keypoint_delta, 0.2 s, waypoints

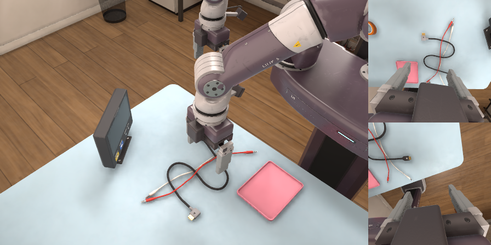R 70 572 751, 0 100 0, -58 0 81, 94. L 49 585 437, 0 100 0, -58 0 81, 94. Base. Camera 762, 0 74 67, 100 1 0

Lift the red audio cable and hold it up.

R498501502501500500501500500 L498506506 B500500500
